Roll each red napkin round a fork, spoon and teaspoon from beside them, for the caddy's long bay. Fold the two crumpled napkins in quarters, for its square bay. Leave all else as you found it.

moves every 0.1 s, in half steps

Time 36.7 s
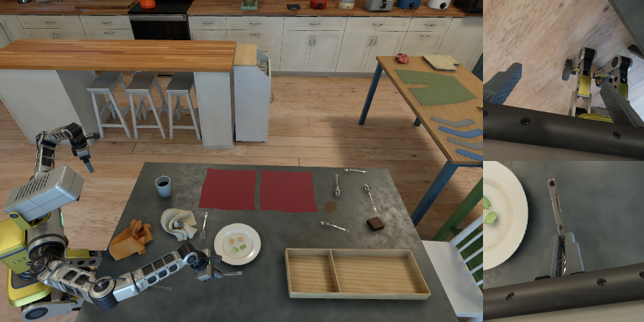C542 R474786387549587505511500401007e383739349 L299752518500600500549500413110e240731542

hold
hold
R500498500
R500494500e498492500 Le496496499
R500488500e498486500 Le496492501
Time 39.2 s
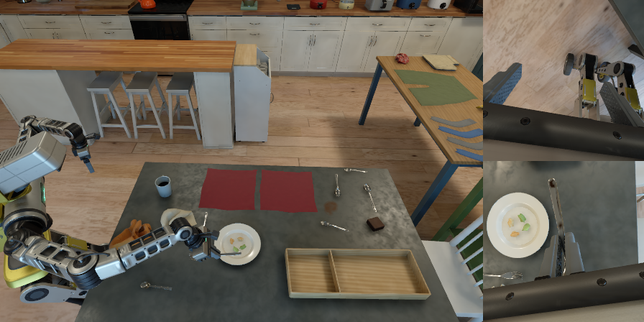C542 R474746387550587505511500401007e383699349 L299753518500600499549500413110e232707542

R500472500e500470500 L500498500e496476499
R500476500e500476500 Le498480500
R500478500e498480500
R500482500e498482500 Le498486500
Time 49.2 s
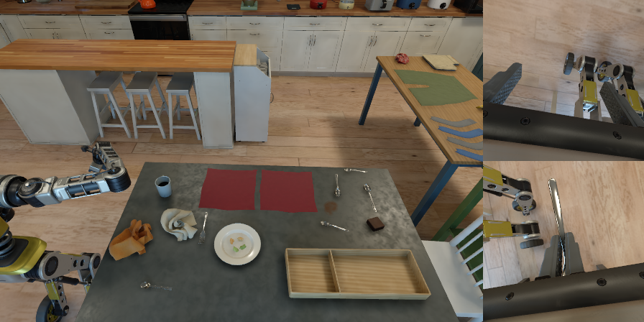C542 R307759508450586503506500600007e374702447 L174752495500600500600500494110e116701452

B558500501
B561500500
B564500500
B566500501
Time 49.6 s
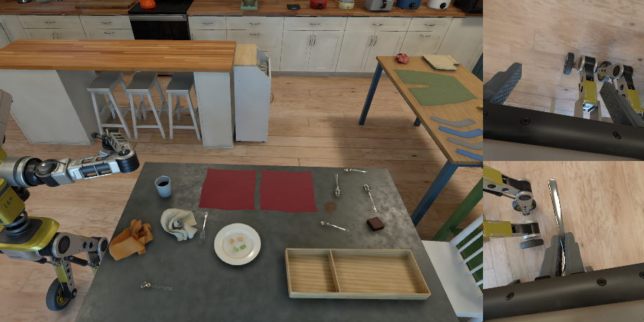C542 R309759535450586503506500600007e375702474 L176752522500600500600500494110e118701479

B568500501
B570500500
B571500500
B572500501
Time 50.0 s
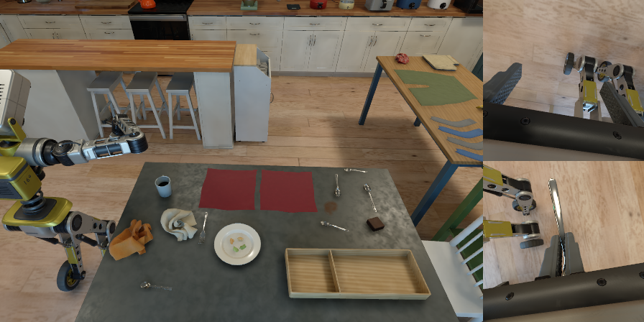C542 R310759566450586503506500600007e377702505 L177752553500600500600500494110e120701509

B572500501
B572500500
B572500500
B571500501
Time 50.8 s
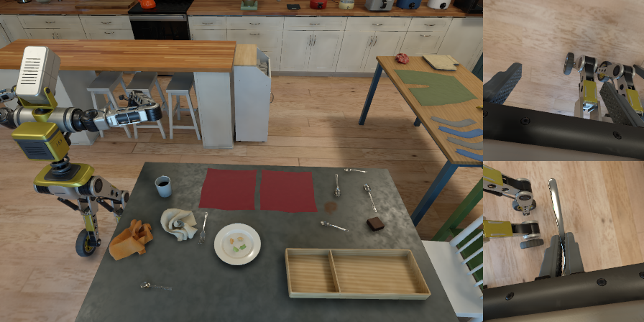C542 R314759625450586503506500600007e381702567 L181752611500600500600500494110e124701571

B557500501
B554500500
B550500500
B545500500
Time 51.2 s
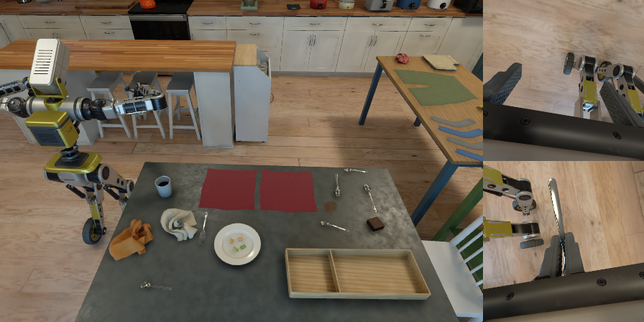C542 R315759653450586503505500600007e382702591 L182752638500600500600500494110e125701595

B540500501
B535500501
B530500500
B525500500
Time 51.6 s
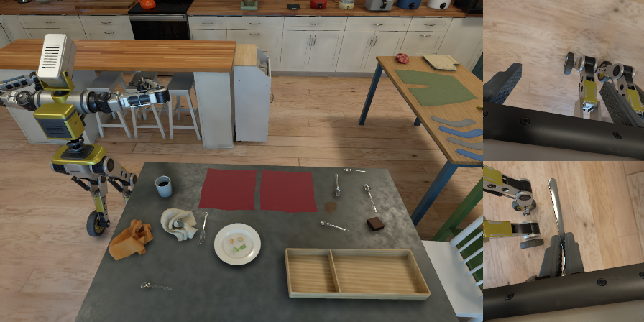C542 R316759669450586502505500600007e383702608 L183752654500600500600500495110e126701610

B519500500
B513500500
B508500500
B503500499
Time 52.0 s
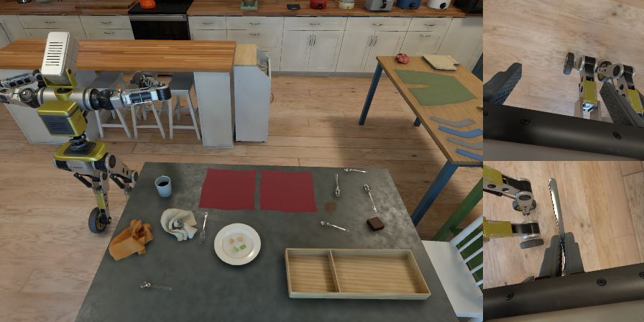C542 R316759675450586502505500600007e383702614 L183752661500600500600500495110e126701617

B503500495
B507500489
B512500482
B516500475
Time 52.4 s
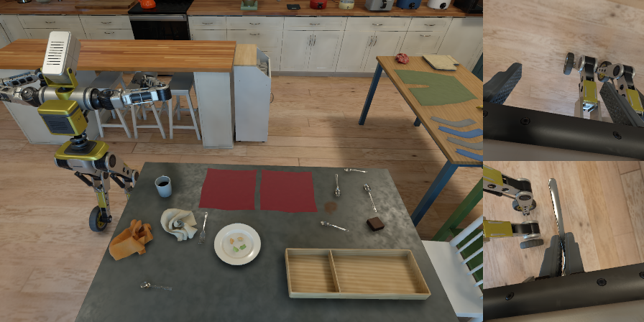C542 R319759676450586504508500600007e384702613 L186752666500600500600500491110e127701624

R502500500 B520499468
B524499462
L502500502 B528499456
B532499451
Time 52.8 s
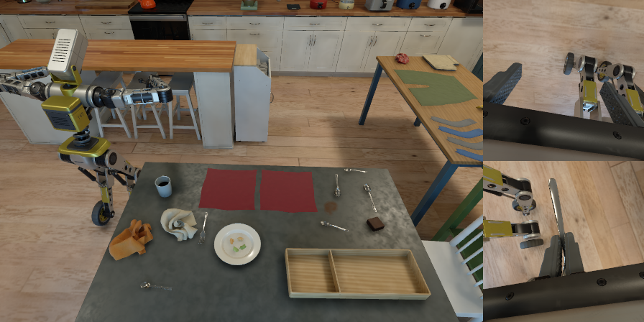C542 R330759678451586510520500598007e387702608 L196752683500600500598500480110e133701648

B535498446
B537498441
B540498436
B543497431
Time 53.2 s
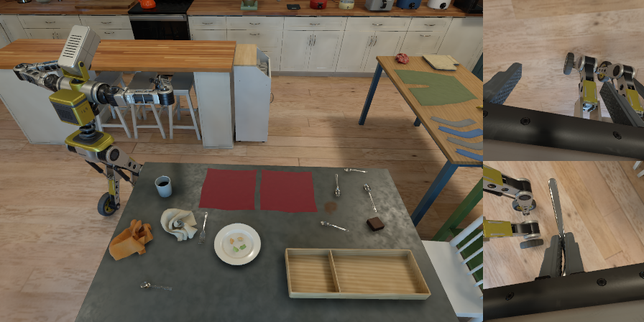C542 R347759679453586519537500593007e391702600 L216752708500600500593500463110e148701685

R502500499 L501500502 B545497428
R502500499500502500500 B547497425
B549496422
R500500500 B550496420
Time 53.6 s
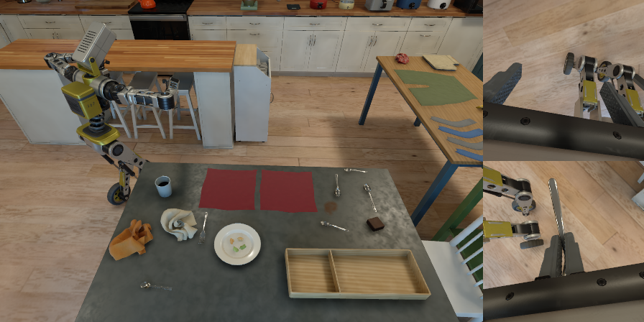C542 R369759676459586529558500581007e393702588 L248752735500600499582500442110e177701728

B551496419
B552496418
B553496417
B552496417
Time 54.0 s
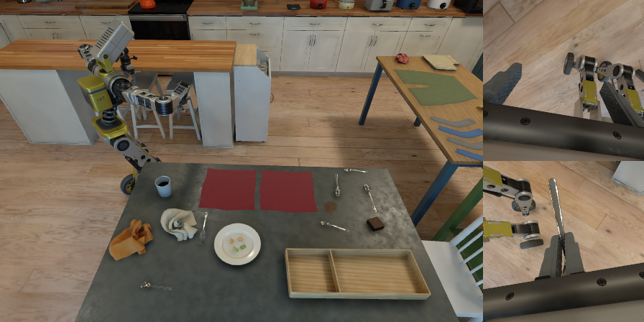C542 R391759667468586539577500564007e393702576 L290752754500600499565500424110e219701766

B552496417
B551496419
B550496421
B548497423
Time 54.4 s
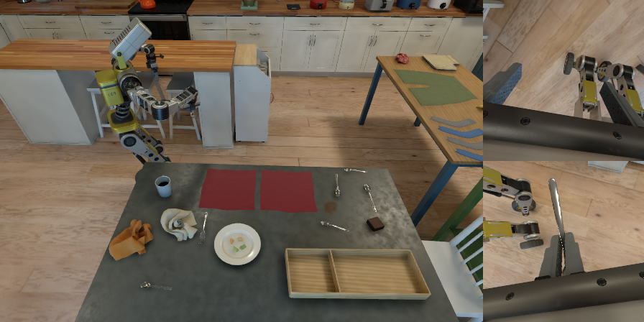C542 R411759653479586545590500543007e389702564 L334752762500600499544500410110e268701791

B547497425
B545497428
B542497432
B540498437
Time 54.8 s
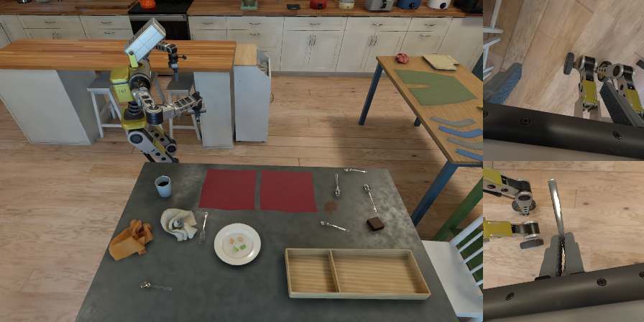C542 R423759638488586549597500524007e384702555 L369752761500600500525500403110e316701803

B537498442
B534498446
R500500500 B530499451
B527499457
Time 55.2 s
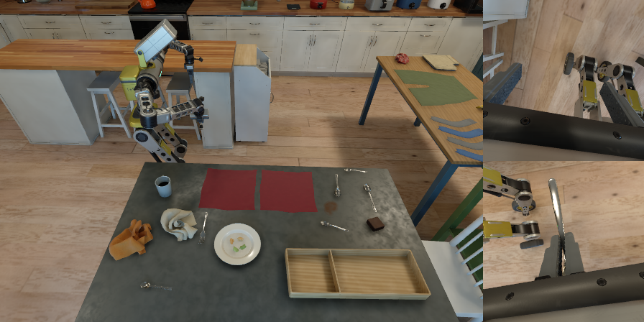C542 R432759622498586550600500505007e378702549 L403752753499600500506500400110e353701805

B523499464
B519499470
R500500500500498500500 L498500500 B515500476
B511500483
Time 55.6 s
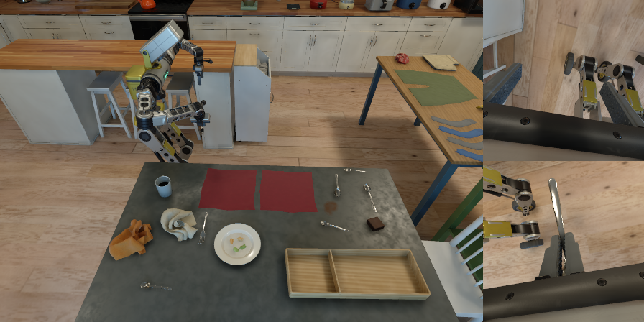C542 R435759613502586550600500496007e375702545 L419752746500600500496500400110e375701803

R500500502 L498500502 B507500489
hold
hold
hold
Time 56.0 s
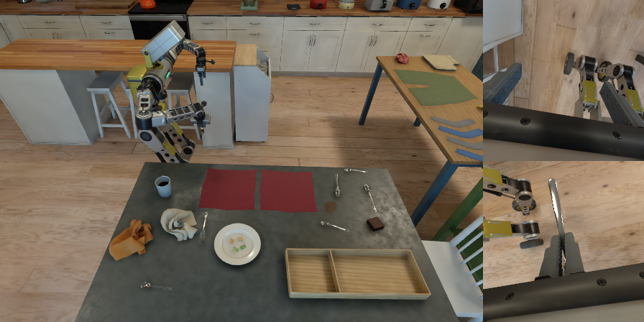C542 R436759612503586550600500494007e374702545 L422752745500600500494500400110e379701802

hold
hold
B502500500
B507500500
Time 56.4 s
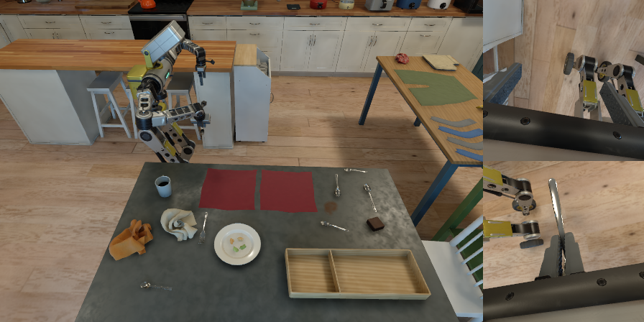C542 R436759612503586550600500494007e375702545 L422752745500600500494500400110e379701802

B515500500
B524500500
B532500499
B539500499
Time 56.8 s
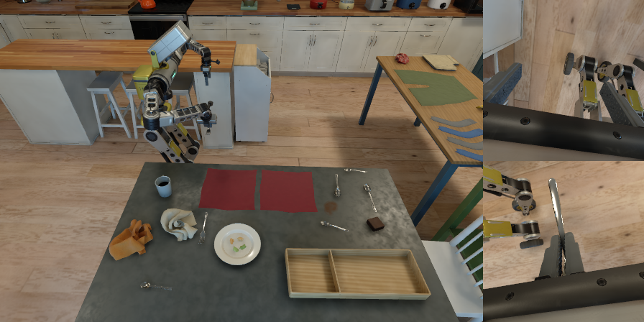C542 R448759611503586550600500494007e384702544 L434752744500600500494500400110e388701802

B545500500
B551500500
B556500499
B560500499
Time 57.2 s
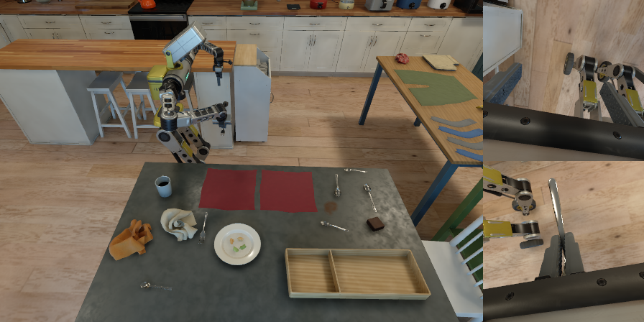C542 R471759609503586550600500494007e406702543 L457752743500600500494500400110e411701800

B564500499
B567500500
B568500500
B569500499
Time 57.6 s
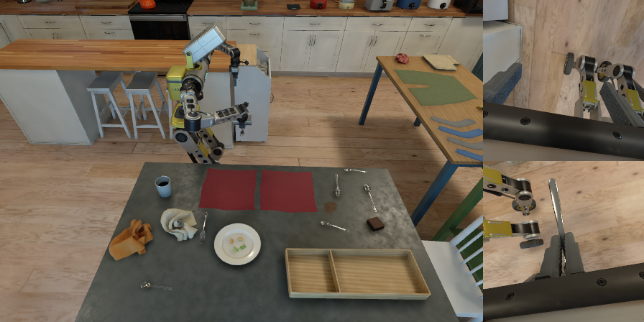C542 R501759608503586550600500494007e435702541 L487752741500600500494500400110e440701798

B569500499
B569500499
B567500499
B564500499
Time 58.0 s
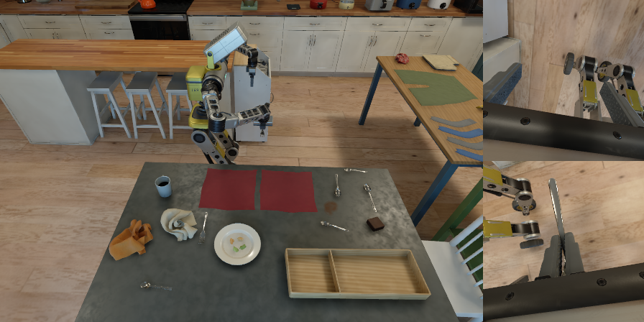C542 R527759606503586550600500493007e465702539 L514752739500600500493500400110e471701796

B560500500
B555500500
B550500499
B544500499
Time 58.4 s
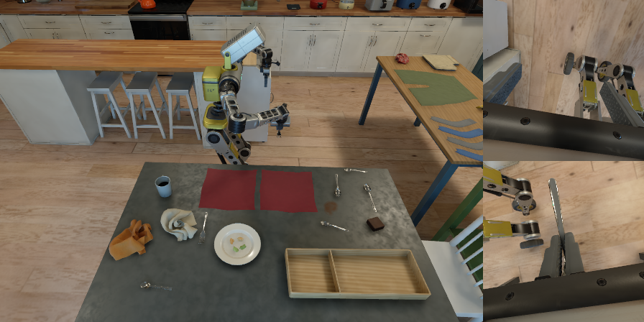C542 R554759604503586550600500493007e490702537 L542752737500600500493500400110e496701795

B538500500
B530500500
B523500500
B515500500
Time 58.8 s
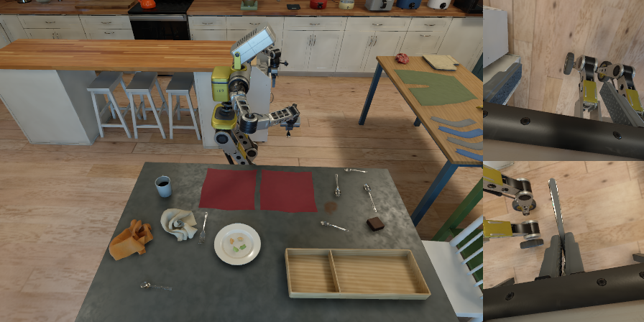C542 R567759603503586550600500493007e504702537 L554752736500600500493500400110e510701794

B507500500
B502500497
B502500492
B505500486
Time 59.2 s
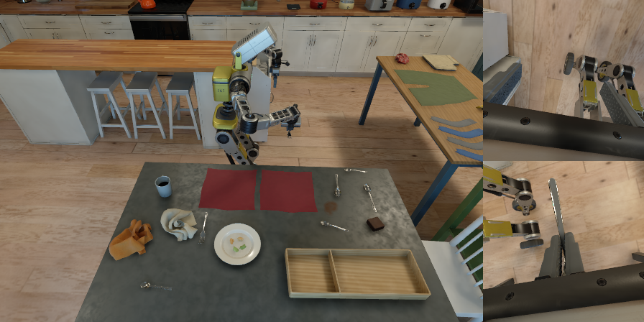C542 R567759601504586550600500492007e505702536 L557752735500600500492500400110e514701793

B508500479
B510499473
B512499466
R500500498 B514500460
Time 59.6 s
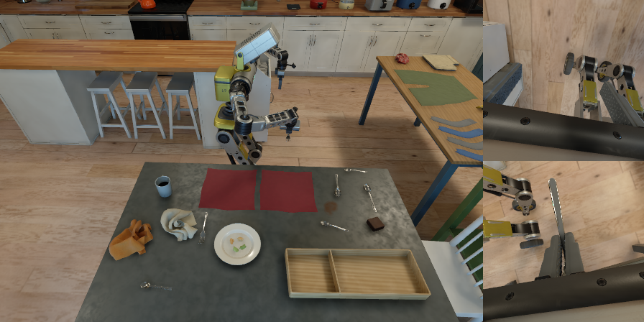C542 R565759593509586550598500483007e498702534 L567752727500600500483500402110e528701790

L502500498 B516500454
B518499449
B520499443
B521499438
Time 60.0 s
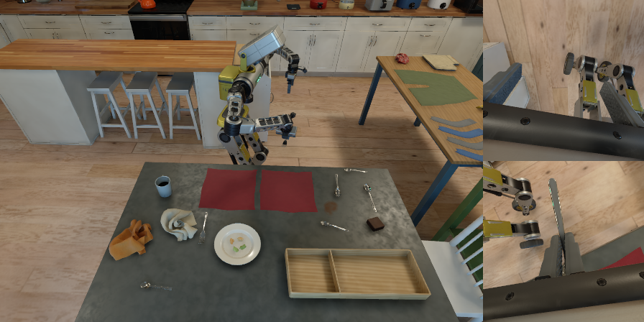C542 R561759579517586547594500467007e485702532 L584752711500600500467500406110e555701780

R498500501 B523498434
B524498431
B525498427
B526498424
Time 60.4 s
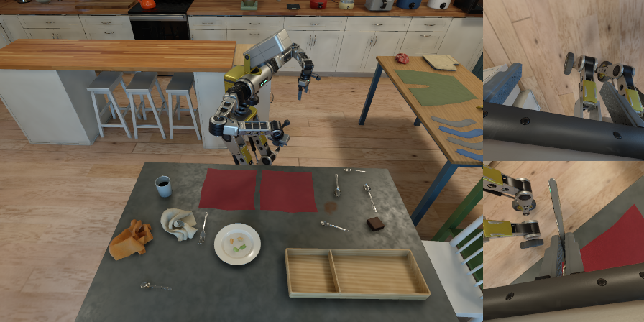C542 R550759562527586543585500447007e467702533 L602752685499600500447500415110e588701760

L500500500 B527498422
B528498420
B529498418
R499500498 B529498417
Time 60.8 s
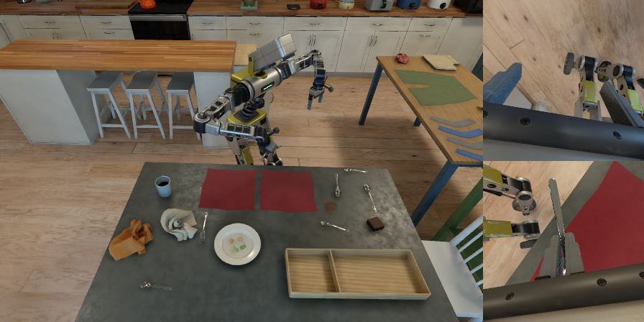C542 R535759546537586535569500428007e447702538 L616752652499600500428500431110e620701729

B528498417
B528498417
B528498418
B528498419
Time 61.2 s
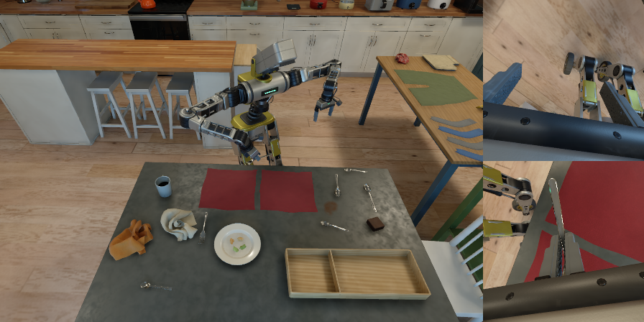C542 R515759534544586524548500412007e428702549 L621752617499600500412500452110e644701689

B528498421
B527498424
B525498427
B524498431
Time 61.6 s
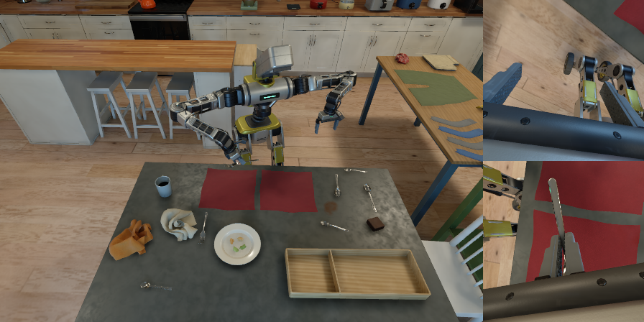C542 R495759528549586513527500404007e414702563 L617752584500600500404500473110e657701648

B523499434
B521499438
R502500500 B519499443
B518499449
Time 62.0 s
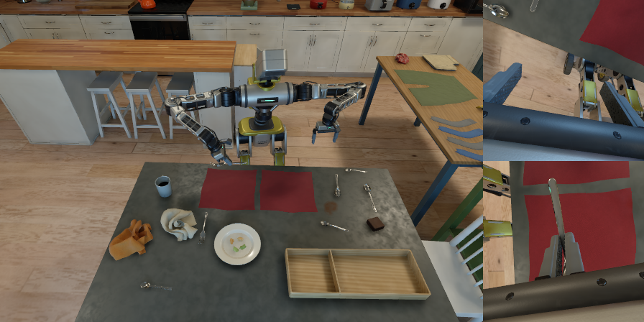C542 R479759527550586504508500400007e405702577 L609752559500600500400500491110e659701614

B516499454
B514500460
R500500500 B512500466
L502500502 B510500472
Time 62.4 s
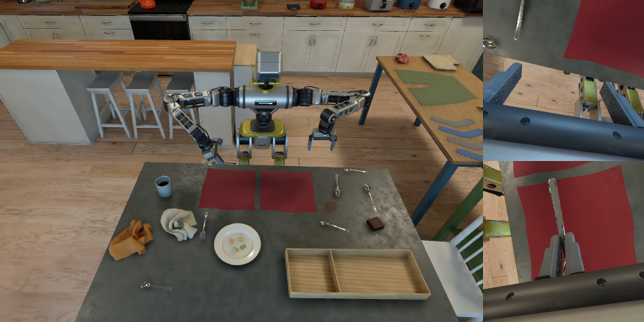C542 R468759527550586498497500400007e400702586 L601752544500600500400500503110e658701591

B507500478
R500498500 B505500485
R502498500 B503500492
hold
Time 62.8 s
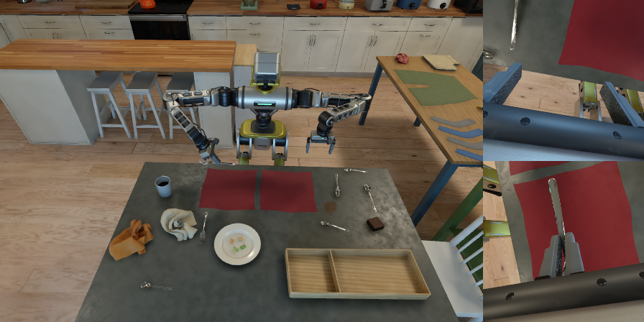C542 R465759527550586496493500400007e399702590 L598752539500600500400500507110e656701582

hold
hold
hold
hold
R500504500 L500504500
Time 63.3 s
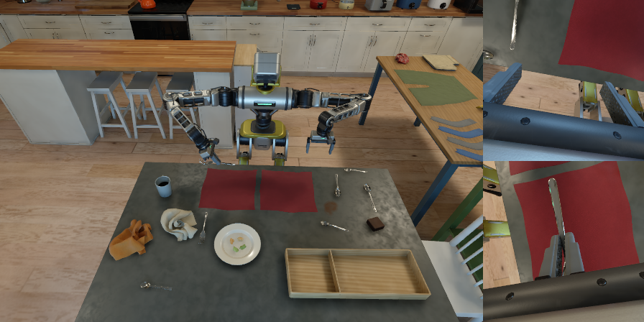C542 R465759527550586496493500400007e399702590 L598752539500600500400500507110e656701582

R500516500e500516500 L500516500e500516500
R500532500e500534500 L500532500e500534500
R500544500e500544500 L500544500e500544500
R500544500e500544500 L500544500e500544500
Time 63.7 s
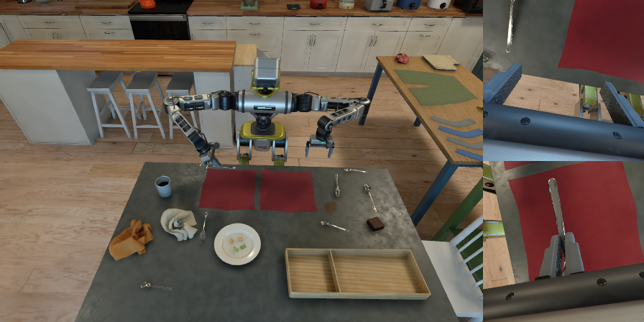C542 R465767527550586496493500400007e399708590 L598760539500600500400500507110e656707582

R500538500e500542500 L500540500e500542500
R500526500e500530500 L500526500e500530500
L500510500
hold
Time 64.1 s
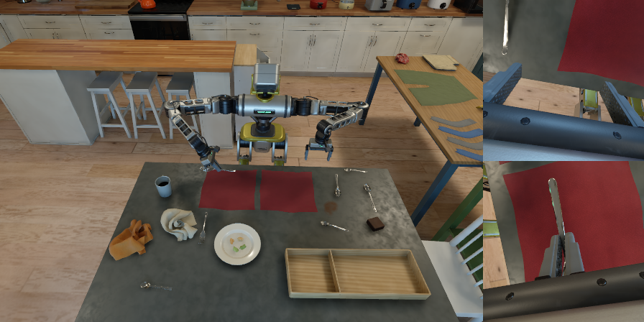C542 R465772527550586496493500400007e399714590 L598765539500600500400500507110e656714582

hold
hold
hold
R518500495 L506502498500500500460
R537502490 L514502493500500500460
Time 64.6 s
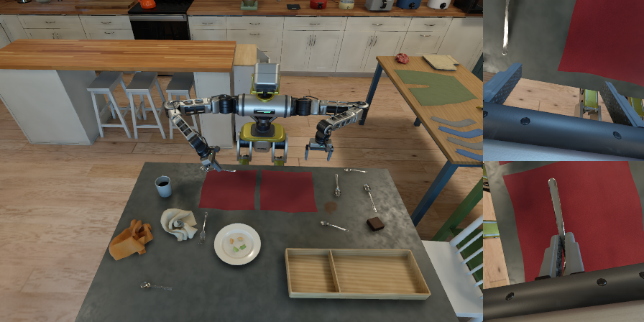C542 R467772527550586496493500400007e399714588 L599765539500600500400500507102e656714582

R559502486 L523506489500500500460
R575504481 L529508486500500500469
R583506481 L531512486
R583508479 L529514486
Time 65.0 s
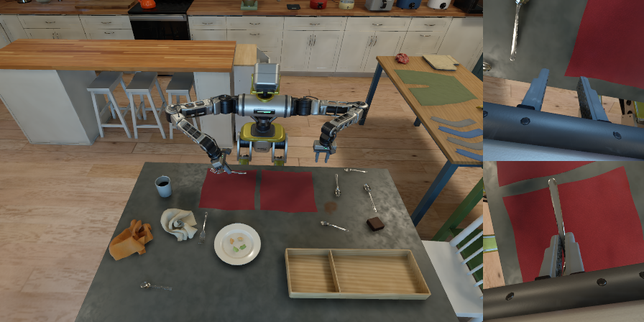C542 R482773523550587497493500400007e404713575 L605767536500600500400499507040e657716586

R581510479e538490428 L529514486
R581512479e548488425 L529516484
R581512481 L531518484
R581516481 L529518486
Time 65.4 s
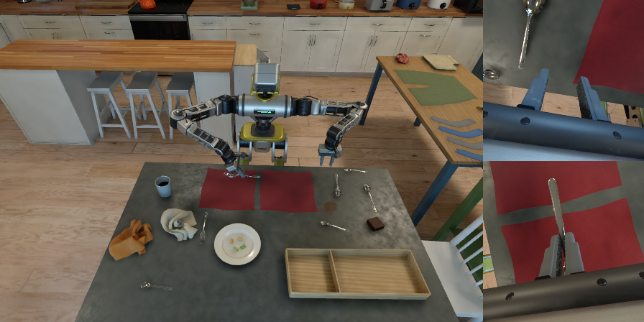C542 R500775518550587497493500400007e414711558 L611770533500600500400500507040e657717588

R579518479 L529518486
R579518479 L529520486
R579520481 L529522486500498500500
R579522481500498500500e567506450 L529522486
